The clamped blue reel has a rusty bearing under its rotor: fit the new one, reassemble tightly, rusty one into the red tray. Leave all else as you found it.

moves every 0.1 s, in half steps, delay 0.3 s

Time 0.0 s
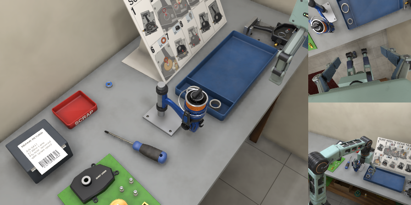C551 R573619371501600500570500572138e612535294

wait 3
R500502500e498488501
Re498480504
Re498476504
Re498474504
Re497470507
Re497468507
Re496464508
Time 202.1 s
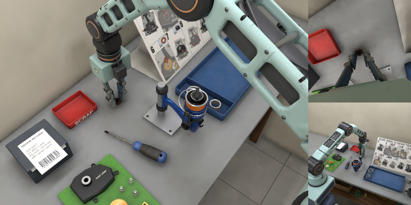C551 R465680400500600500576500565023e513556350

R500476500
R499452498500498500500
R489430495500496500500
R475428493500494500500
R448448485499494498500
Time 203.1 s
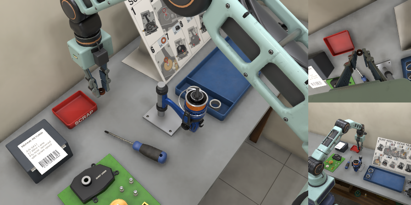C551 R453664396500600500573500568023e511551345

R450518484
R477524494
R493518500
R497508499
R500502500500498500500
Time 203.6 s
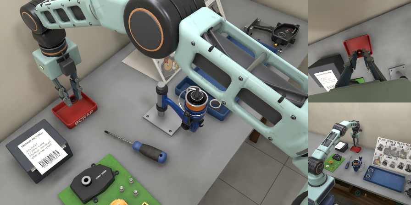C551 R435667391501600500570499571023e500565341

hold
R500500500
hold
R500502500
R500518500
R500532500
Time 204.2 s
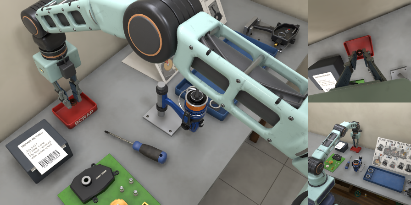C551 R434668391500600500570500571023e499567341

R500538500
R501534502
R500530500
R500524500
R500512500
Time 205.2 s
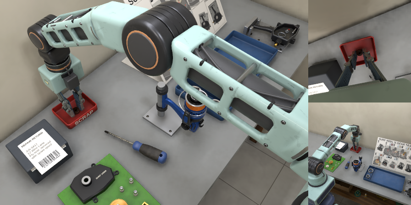C551 R434679391500600500570500572023e498574341

hold
R500488500
R500466500
R500442500
R500426500
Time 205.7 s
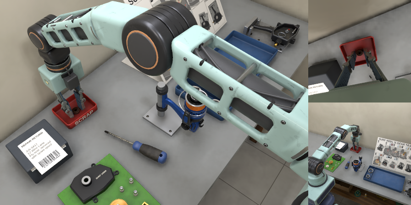C551 R434679391500600500570500572030e498574341

R505418497500500500540
R515412487500500500540
R531418474500500500540
R549434459499502498540e545396481
R556454454499502498532
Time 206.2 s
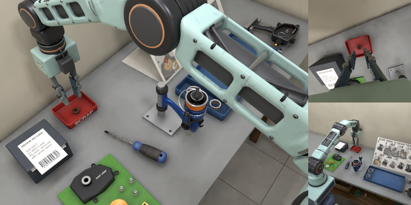C551 R435661390500600500570500572032e500563340

R549468461
R532482476
R512494489
hold
R500500500
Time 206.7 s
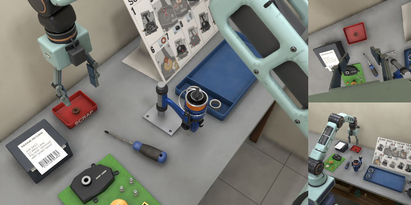C551 R447647380500600501570500571081e510538335

hold
hold
hold
hold
hold
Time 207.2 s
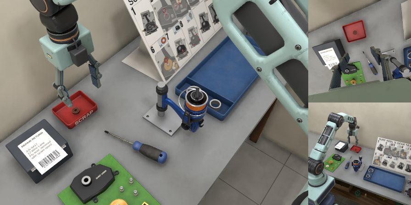C551 R448646379500600500570500571081e511536334

hold
hold
hold
hold
hold
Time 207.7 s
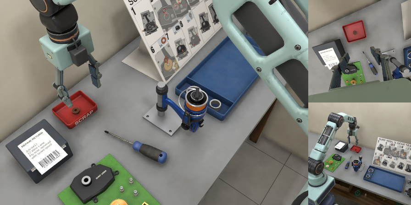C551 R448646379500600500570500571081e511536334

done
